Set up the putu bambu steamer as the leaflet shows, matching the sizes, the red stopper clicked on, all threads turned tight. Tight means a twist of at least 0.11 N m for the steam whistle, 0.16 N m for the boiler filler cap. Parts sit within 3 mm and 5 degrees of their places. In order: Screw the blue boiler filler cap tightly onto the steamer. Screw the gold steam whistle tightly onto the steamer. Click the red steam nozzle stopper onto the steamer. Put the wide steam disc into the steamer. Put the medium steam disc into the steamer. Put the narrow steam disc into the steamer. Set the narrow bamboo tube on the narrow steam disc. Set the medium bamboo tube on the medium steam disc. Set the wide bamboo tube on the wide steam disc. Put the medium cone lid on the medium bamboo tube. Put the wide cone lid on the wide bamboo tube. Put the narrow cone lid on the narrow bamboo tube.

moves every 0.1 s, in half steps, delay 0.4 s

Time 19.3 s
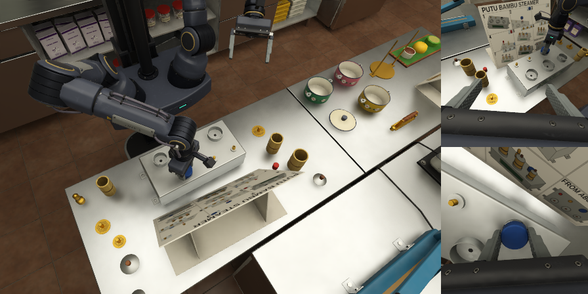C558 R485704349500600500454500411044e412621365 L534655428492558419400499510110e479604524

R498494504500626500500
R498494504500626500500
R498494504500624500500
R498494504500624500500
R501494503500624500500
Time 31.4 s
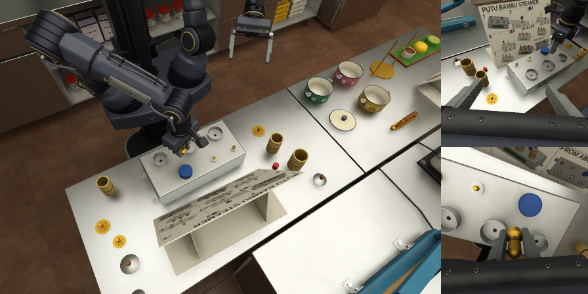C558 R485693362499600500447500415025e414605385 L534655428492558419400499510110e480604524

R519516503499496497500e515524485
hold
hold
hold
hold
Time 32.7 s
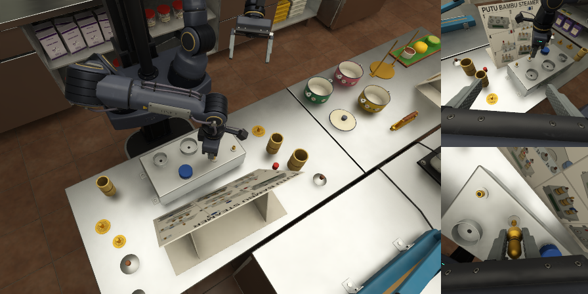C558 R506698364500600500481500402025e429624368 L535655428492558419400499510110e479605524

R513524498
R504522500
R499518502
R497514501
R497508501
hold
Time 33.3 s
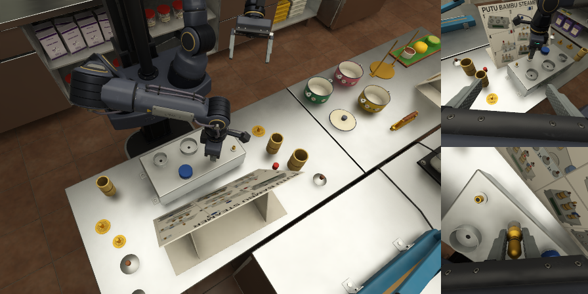C558 R508701363500600500481500402025e432626367 L535655428492558419400499510110e479605524

R497502501
hold
R497502501500504500500
R497502501500528500500
R497502501500558500500
R497502501500590500500
R497502501500612500500
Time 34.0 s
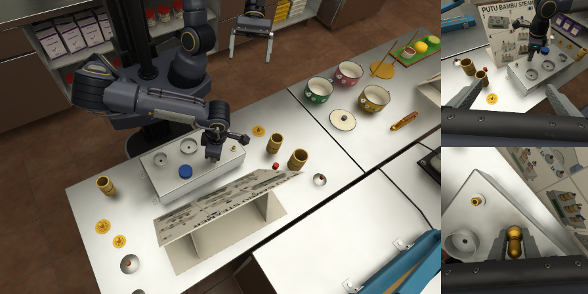C558 R508704363500600500481500402025e432627366 L535655428492558419400499510110e480604524

R497502501500622500500
R497502501500628500500
R499502502500628500500
R499502502500626500500
R499502502500626500500
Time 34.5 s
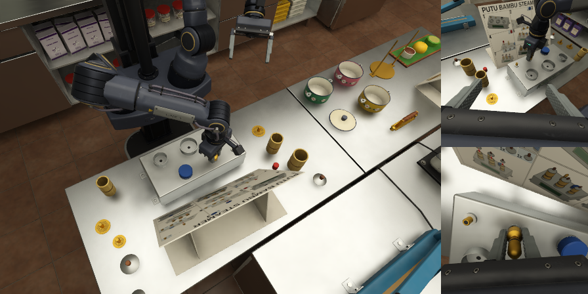C558 R508704363500600500431500427025e433624369 L535655428492558419400499510110e480604524

R499502502500628500500
R499502502500628500500
R499502502500628500500
R500502500500628500500
R500502500500628500500
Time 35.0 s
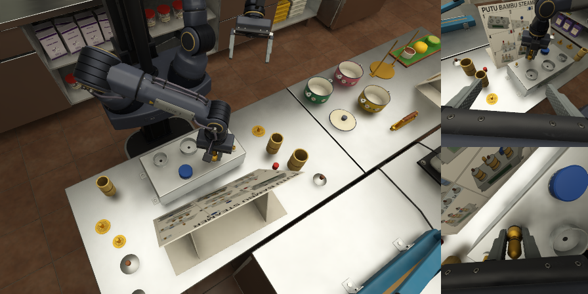C558 R508704363500600500404500529025e436619376 L534655428492558419400499510110e480604524

R500502500500624500500
R500502500500624500500
R500502500500626500500
R500502500500628500500
R500502500500628500500
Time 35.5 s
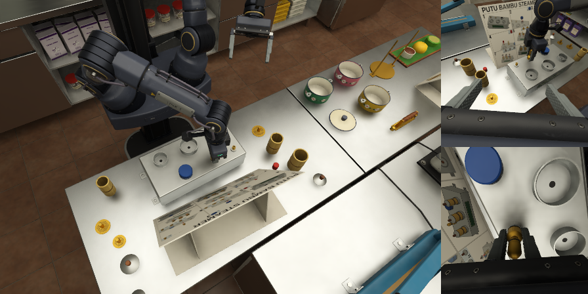C558 R508704363500600500485500599025e439614384 L534655428492558419400499510110e479604524

R500502500500626500500
R500502500500628500500
R500502500500626500500
R500502500499624502500
R498502499499626502500
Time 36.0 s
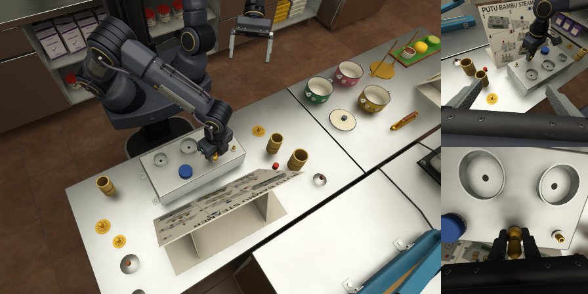C558 R508704364500600500581500559025e443612392 L534655428492558419400499510110e479605524

R498502499500626500500
R498502499498628499500
R498502499497626501500
R498502499499620502500
R498502499500606500500
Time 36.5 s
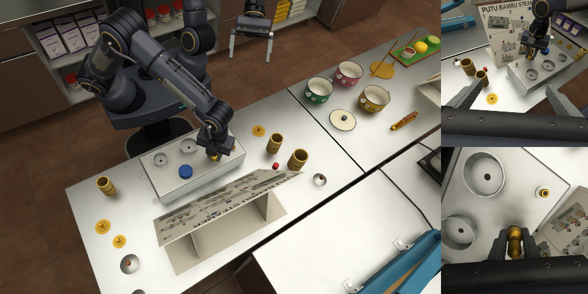C558 R508705364500600500588500453025e449611400 L535655428492558419400499510110e479605524

R498502499498584499500
R498502499500550500500
hold
hold
hold
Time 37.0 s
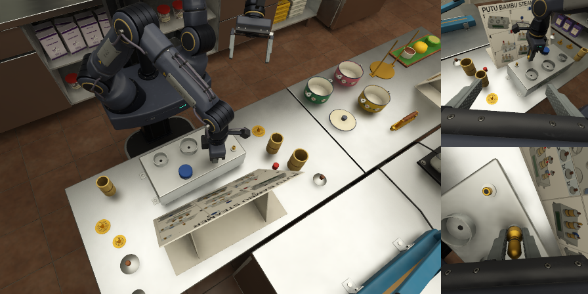C558 R508705363500600500504500400025e455612409 L535655428492558419400499510110e479605524

R497498501
hold
hold
hold
R498500499500500500512
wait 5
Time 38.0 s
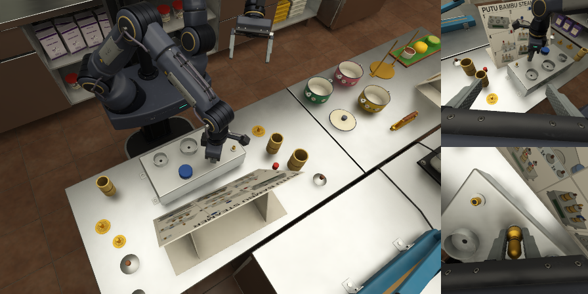C558 R508705363500600500482500402025e456612411 L535655428492558419400499510110e479605524

R496498503500490500500
R496498503500464500500
R497500501498432499500
R499500502500404500500
R497500501500386500500
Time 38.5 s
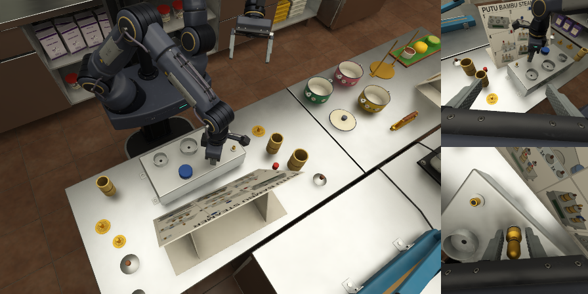C558 R508705363500600500484500401037e456613411 L535655428492558419400499510110e479605524

R497498501500378500500
R497498501500374500500
R497498501500374500500
R497498501500376500500
R497498501500376500500
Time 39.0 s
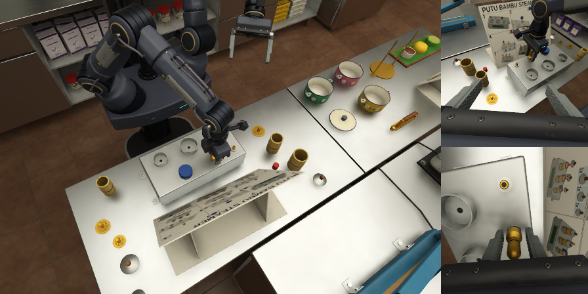C558 R508705363500600500554500416037e452611406 L535655428492558419400499510110e480605524

R497498501502378501500
R497500501502374501500
R497500501500374500500
R497498501500374500500
R497498501500376500500
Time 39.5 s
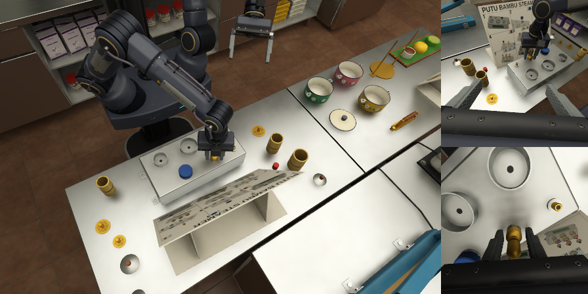C558 R508705363500600499599500512037e446611397 L535655428492558419400499510110e480605524

R497498501500376500500
R497498501500374500500
R497498501500376500500
R497500501500378500500
R497500501499376502500
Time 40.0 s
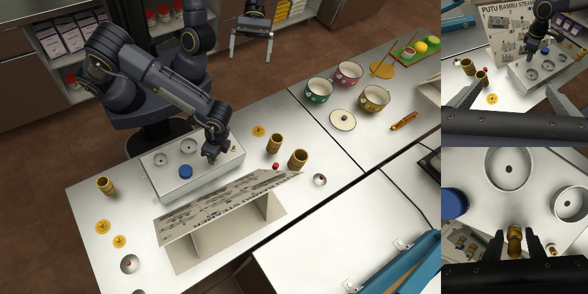C558 R508705363500600500534500594037e441613388 L535655428492558419400499510110e480605524

R499500502499374502500
R499498502500374500500
R497498501500374500500
R497498501500376500500
R499500502500374500500
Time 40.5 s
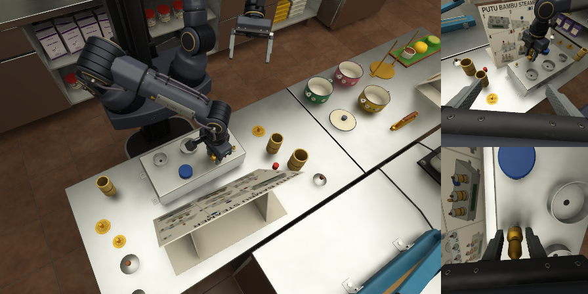C558 R508705363500600499431500573037e437616380 L535655428492558419400499510110e480605524

R499500502500374500500
R497498501500376500500
R496498503500374500500
R499498502500382500500
R499500502500400500500
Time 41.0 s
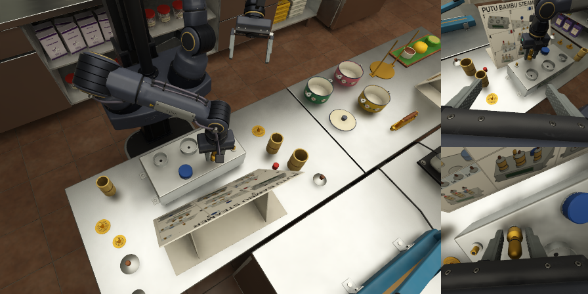C558 R508705363500600499404500471037e435621373 L535655428492558419400499510110e480605524

R499500502500430500500
R497498501500466500500
R497498501500488500500
hold
hold
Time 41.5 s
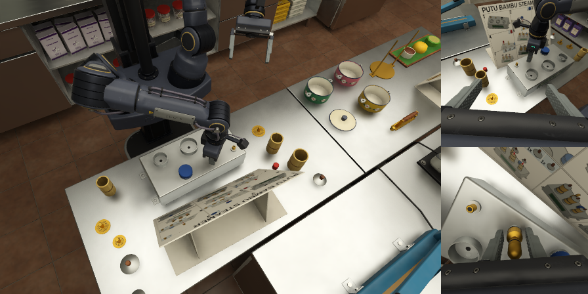C558 R508705363500600500472500404037e432626367 L535655428492558419400499510110e479605524

R499498502500502500478
hold
hold
R497500501
hold
hold
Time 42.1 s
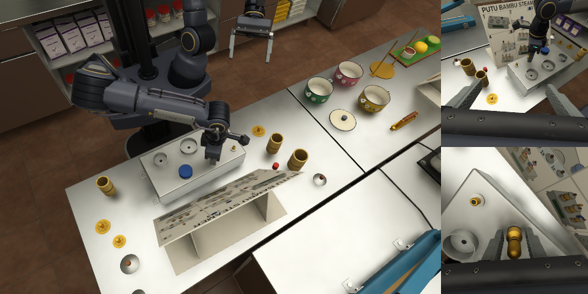C558 R508705363500600500481500402037e432627367 L535655428492558419400499510110e479605524

hold
hold
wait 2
R497498501500510500500
R497498501500536500500
R497498501500568500500
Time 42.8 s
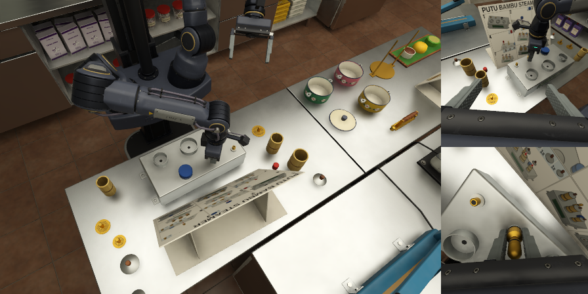C558 R508705363500600500481500402025e432627367 L535655428492558419400499510110e479605524

R497498501500598500500
R497496501500616500500
R497496501500622500500
R497496501500624500500
R499496502500624500500
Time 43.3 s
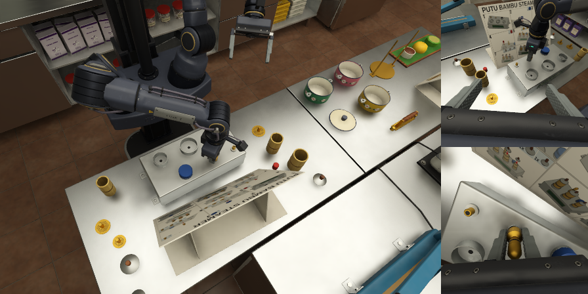C558 R508705363500600500450500414025e433626368 L535655428492558419400499510110e479605524

R499496502500624500500
R499496502500626500500
R499496502500626500500
R499496502500624500500
R499496502500624500500
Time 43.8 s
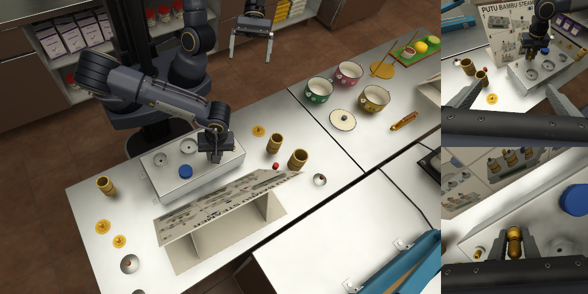C558 R508705363500600500400500504025e435620374 L535655428492558419400499510110e479605524

R499496502500624500500
R499496502500624500500
R499496502500626500500
R499496502499624502500
R499496502499626502500
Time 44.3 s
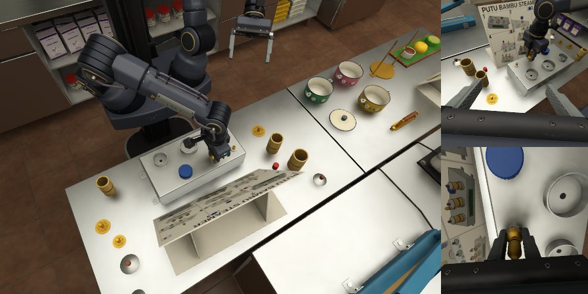C558 R508705363500600500470500595025e439615383 L534655428492558419400499510110e479605524

R500496500500622500500
R500496500498626499500
R500496500498626499500
R500496500498626499500
R500496500499624502500
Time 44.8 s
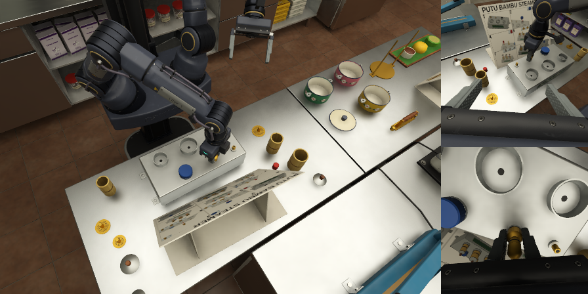C558 R508705364500600500564500577025e442613389 L535655428492558419400499510110e479605524

R498496499499626502500
R498496499497624501500
R498496499497626501500
R498496499500626500500
R497496501500624500500
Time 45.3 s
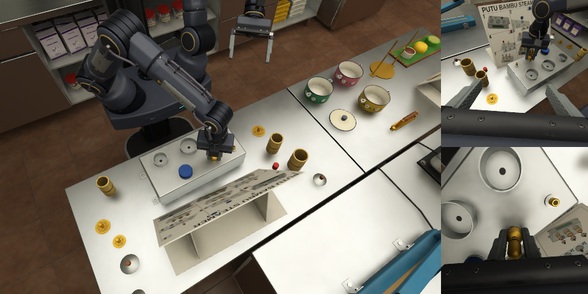C558 R508705364500600501597500477025e447611398 L535655428492558419400499510110e479605524

R497496501500618500500
R497496501499598502500
R497496501499570502500
R497496501500536500500
hold
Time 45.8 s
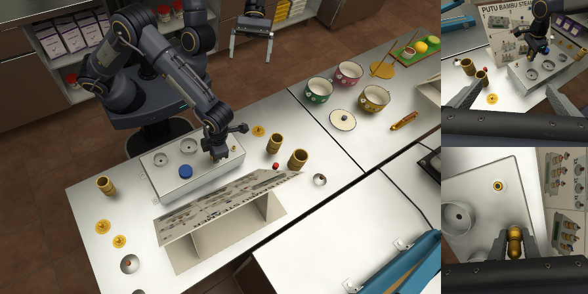C558 R508705363500600500523500403025e453612407 L535655428492558419400499510110e479605524

hold
hold
hold
R497494501
hold
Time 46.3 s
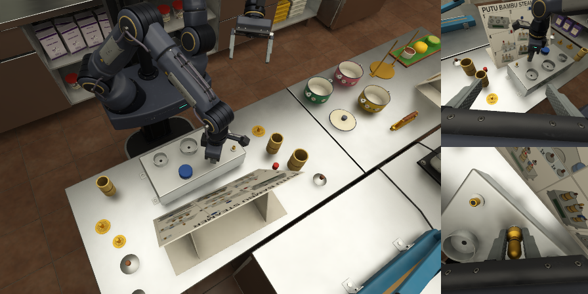C558 R508705363500600500481500402025e456613411 L535655428492558419400499510110e479605524

R497492501
hold
hold
R497498501
hold
hold
hold
R497498501500500500512
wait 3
R497498501500494500500
R497496501500468500500
R497494501498438499500
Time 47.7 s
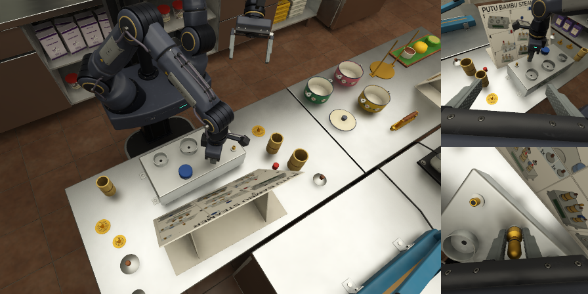C558 R508705363500600500481500402034e456613411 L535655428492558419400499510110e480604524

R497494501498408499500
R496496503500386500500
R497496501500376500500
R497498501500376500500
R497498501500376500500
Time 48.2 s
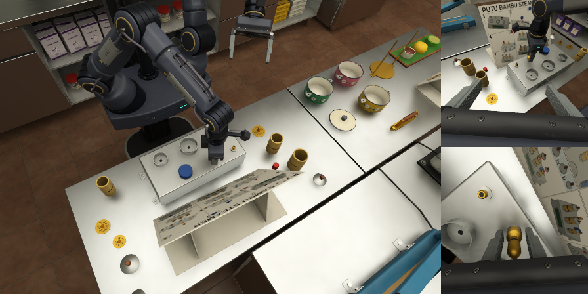C558 R508705363500600500510500401037e455612410 L535655428492558419400499510110e480605524

R497498501500374500500
R497496501500376500500
R497498501500374500500
R497498501500376500500
R497498501500376500500
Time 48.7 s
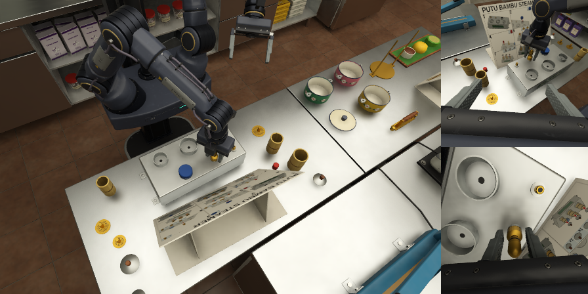C558 R508704364500600500593500463037e449610401 L535655428492558419400499510110e480605524

R497498501500376500500
R497500501499376502500
R499498502499374502500
R499498502500374500500
R497498501500376500500
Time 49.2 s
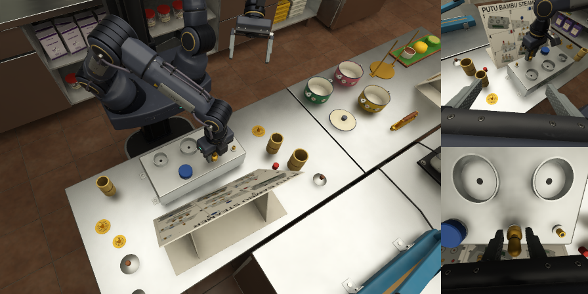C558 R508704363500600500575500567037e443611392 L535655428492558419400499510110e480605524

R497500501500376500500
R497500501500376500500
R497498501500374500500
R497498501500374500500
R497498501499376502500
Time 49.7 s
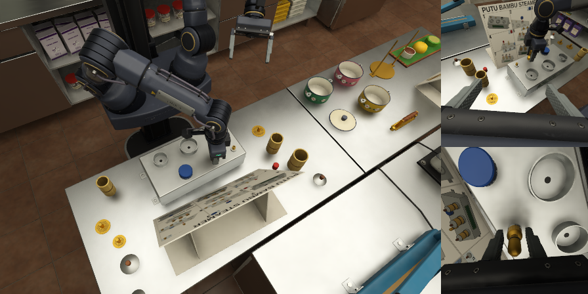C558 R508704363500600499473501596037e439614384 L535655428492558419400499510110e480605524

R497500501499374502500
R499500502500374500500
R499498502500374500500
R499498502500378500500
R498498504500376500500
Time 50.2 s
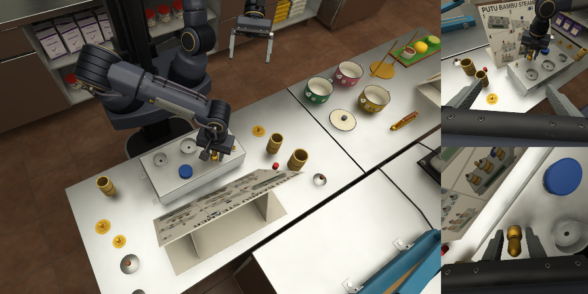C558 R508704363500600500400500508037e435619375 L535655428492558419400499510110e480605524

R497500501500378500500
R497498501500396500500
R497500501500424500500
R499498502500456500500
hold
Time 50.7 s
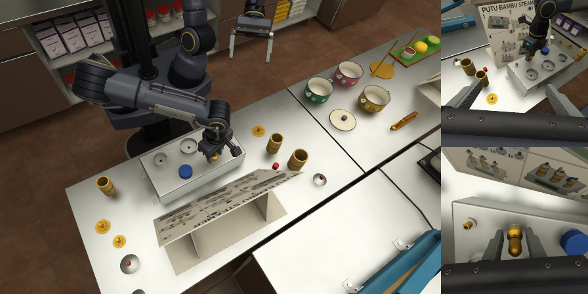C558 R508704364500600499440500420037e433623370 L535655428492558419400499510110e479605524

hold
hold
hold
hold
R497500501
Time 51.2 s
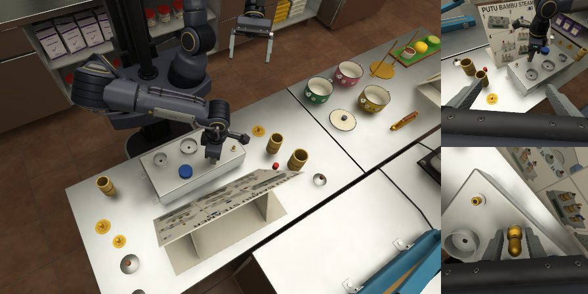C558 R508704363500600499482499402037e432626367 L535655428492558419400499510110e479605524

R497502501
hold
hold
hold
R499498502500500500478
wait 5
R499498502500506500500
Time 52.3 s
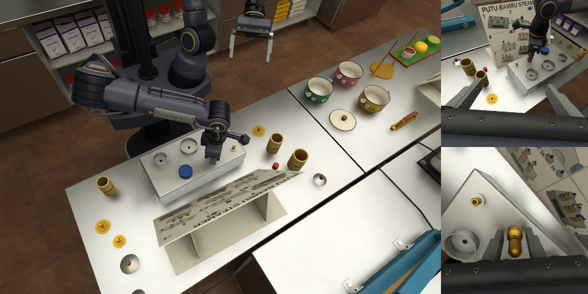C558 R508704364500600499481499402037e432626367 L535655428492558419400499510110e479605524

R497498501501530498500
R497500501501560498500
R497500501500592500500
R499500502500614500500
R499500502500624500500
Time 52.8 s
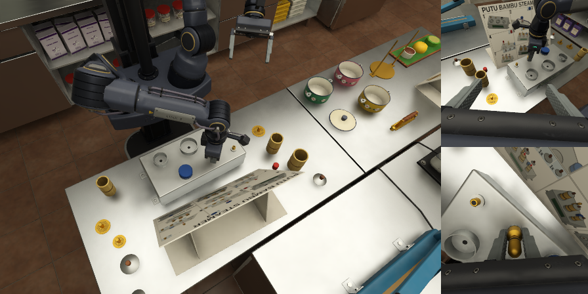C558 R508704363500600499478499402025e432626367 L534655428492558419400499510110e479605524

R499502502501624498500
R499502502501626498500
R499502502500626500500
R499502502500624500500
R499502502500626500500
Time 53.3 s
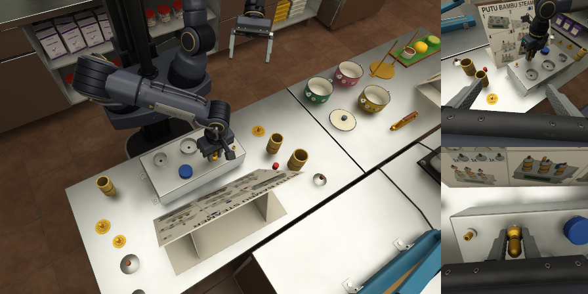C558 R508705363500600500410500456025e434622372 L534655428492558419400499510110e479605524

R499502502500624500500
R499502502500624500500
R499502502500624500500
R500502500500624500500
R500502500500626500500
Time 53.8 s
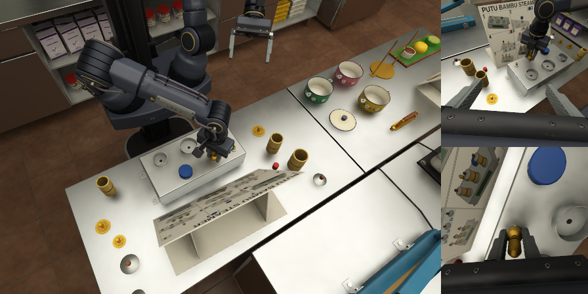C558 R508705363500600500421500562025e437617379 L534655428492558419400499510110e480604524

R500502500500626500500
R500502500500624500500
R500502500500624500500
R500502500500624500500
R500502500498624499500
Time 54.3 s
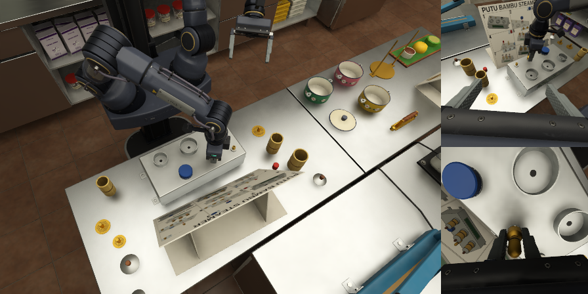C558 R508705363500600500520500598025e441614386 L534655428492558419400499510110e479604524

R500502500498626499500
R500502500500624500500
R500502500500624500500
R500502500500626500500
R500502500500624500500
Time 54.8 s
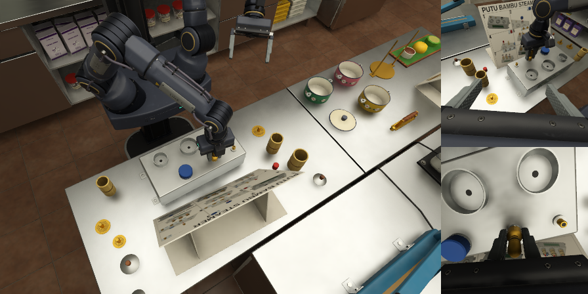C558 R508705364500600500599500515025e446611396 L534655428492558419400499510110e479605524

R500502500499624502500
R498502499499626502500
R498502499500618500500
R498502499500600500500
R498502499500578500500
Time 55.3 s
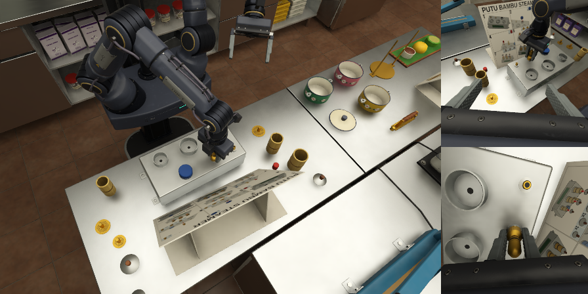C558 R508705364500600500566500425025e450611403 L534655428492558419400499510110e479605524

R500502500500542500500
R500502500500516500500
hold
hold
R497500501
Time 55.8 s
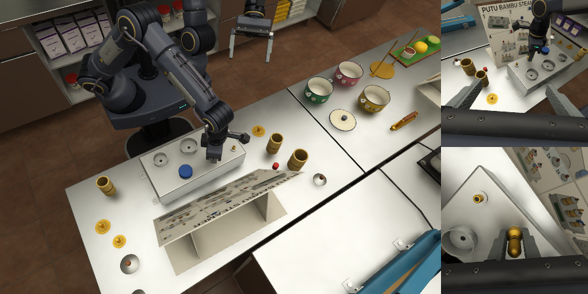C558 R508705363500600500483500401025e456613411 L535655428492558419400499510110e479605524

hold
hold
hold
R498500499500500500512
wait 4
R499498502
hold
hold
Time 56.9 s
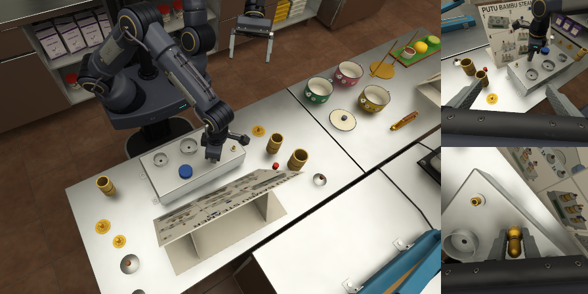C558 R508705363500600500482500402026e456613412 L535655428492558419400499510110e480605524

hold
R497478501 L505508482501502498460
R496454500 L517520461506504494460
R496422500 L529536434518510485460
R490404497499502497494 L539546417527518476500
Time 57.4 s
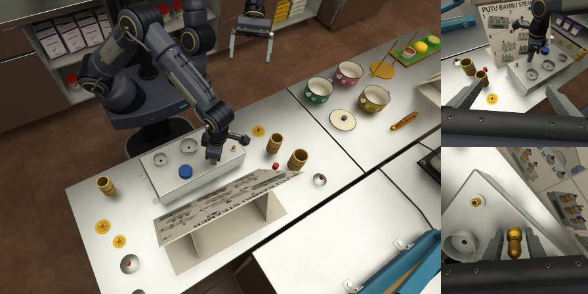C558 R508705363500600500482500402037e457613412 L535655428492558419400499510110e480605524

R463408480493510492500 L544554408533524470500
R431432460488520484500 L545556406533528468460
R410460448485526478500 L543556410535530469460
R401478443484530475500 L543556410536530472471
R400490441483530472500 L544560412537532475500
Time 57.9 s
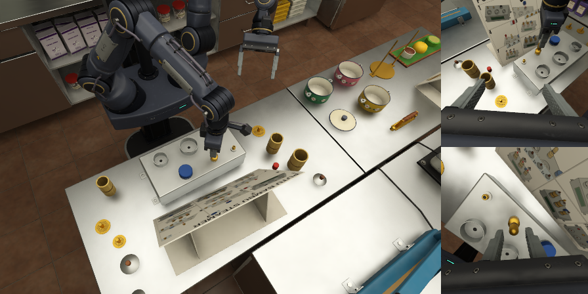C558 R507689363502600499481500402037e452609413 L542663414492569428402509520092e494599514

R400494441484530471500 L546564413539534476500
R399496442487528470500 L544568417538536477500
R401500443489528471500 L542570420537536482500
R403502444490526472500 L541576426538536485500
R415504451493520476500 L537580433537536486500
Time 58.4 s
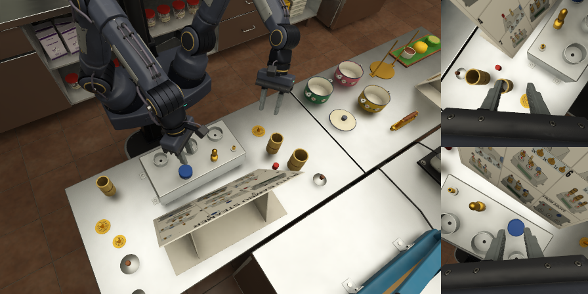C558 R484681349521596483457494410031e429597416 L553678390494590456416520551041e523599487

R435502464495512484500 L530588446533534491500
R457502479497506494500 L525588459527528492500
R482500492 L516568479516516495500
L508546490
L501520498
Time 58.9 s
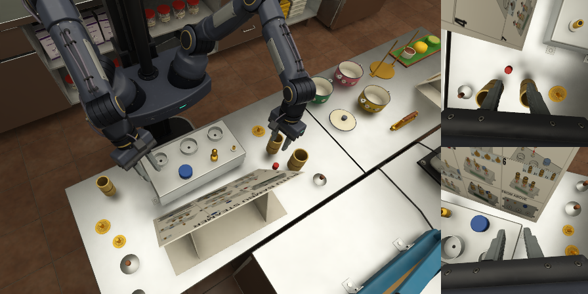C558 R461682335538587470438500422031e406593413 L564698371499599490440507580041e539614451

hold
L499500502500500500500
R499498502
hold
hold
